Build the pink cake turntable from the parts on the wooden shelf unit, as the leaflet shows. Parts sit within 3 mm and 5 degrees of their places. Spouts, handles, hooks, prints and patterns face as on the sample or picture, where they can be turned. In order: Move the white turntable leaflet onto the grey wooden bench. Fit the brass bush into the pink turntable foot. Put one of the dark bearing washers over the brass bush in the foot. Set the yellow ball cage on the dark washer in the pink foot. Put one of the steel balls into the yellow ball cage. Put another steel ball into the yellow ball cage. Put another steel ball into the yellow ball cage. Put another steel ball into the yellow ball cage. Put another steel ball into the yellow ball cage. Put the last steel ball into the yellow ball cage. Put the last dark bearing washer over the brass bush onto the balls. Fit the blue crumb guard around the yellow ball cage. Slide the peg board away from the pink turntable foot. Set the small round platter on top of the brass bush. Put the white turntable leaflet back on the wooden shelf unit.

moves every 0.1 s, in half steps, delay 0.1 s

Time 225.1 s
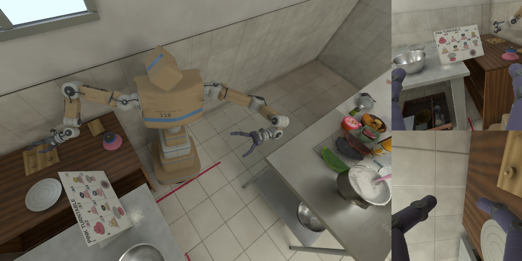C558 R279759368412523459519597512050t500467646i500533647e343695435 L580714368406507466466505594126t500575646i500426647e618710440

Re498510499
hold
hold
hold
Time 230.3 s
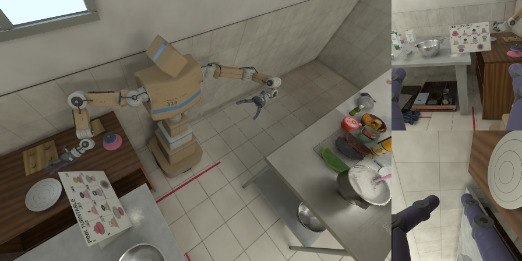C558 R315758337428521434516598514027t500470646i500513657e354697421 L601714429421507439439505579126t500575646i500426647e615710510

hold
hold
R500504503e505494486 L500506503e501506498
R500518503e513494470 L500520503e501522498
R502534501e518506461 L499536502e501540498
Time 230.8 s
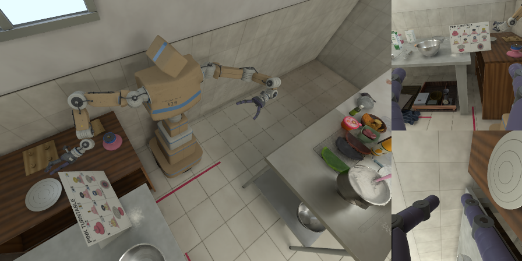C558 R315760337428521434516598514027t500470646i500513657e355696418 L601716429421507439439505579126t500575646i500426647e615712510

R502546501e519518456 L499548502e502550501
R499552502e519526459 L499552504e502550501
R498548503e514530468 L499548504e502548501
R500540503e513530477 L498540503e501546498
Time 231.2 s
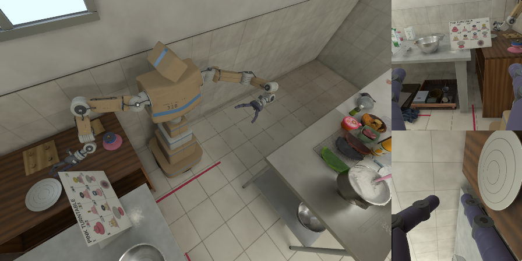C558 R315771337428521434516598514027t500470646i500513657e359701410 L601727429421507439439505579126t500575646i500426647e615722511

R500532503e512526484 L498534503e501542498
R500534503e513528480 L498536503e501542498
R500532503e514524478 L500532503e503540500
R500520503e515514484 L500518503e501532498
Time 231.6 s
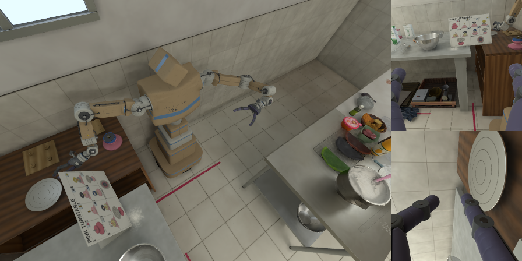C558 R315779337428521434516598514027t500470646i500513657e362706405 L601735429421507439439505579126t500575646i500426647e615731511

R500504503e510500493
Re505500494
hold
L498500503
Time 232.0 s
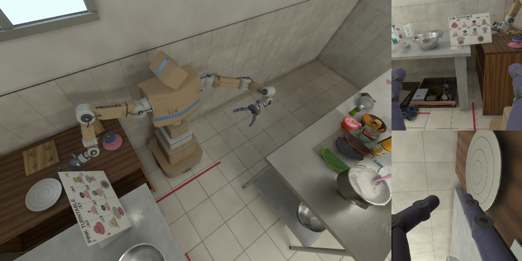C558 R315780337428521434516598514027t500470646i500513657e363706404 L601735429421507439439505579126t500575646i500426647e615733511

hold
R497508500
R493524500502500497500
R490542497504500495500
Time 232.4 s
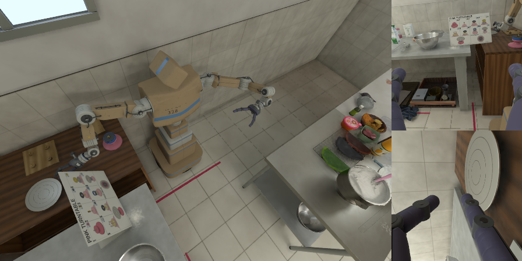C558 R315782337428522434516598514027t500470646i500513657e363708403 L601735429421507439439505579126t500575646i500426647e615733511

R488552493506500495500
R488558493506500495500
R489558494504500495500
R494548498502500497500
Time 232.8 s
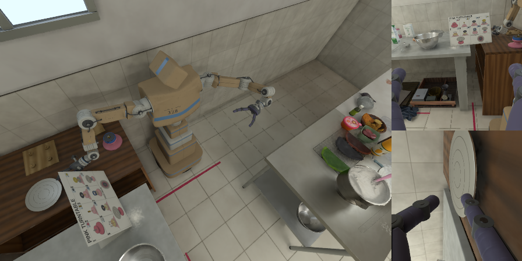C558 R312795335429527435520596518027t500470646i500513657e363717400 L601735429421507439439505579126t500575646i500426647e615733511

R497536500
R500522503
R500508503
hold
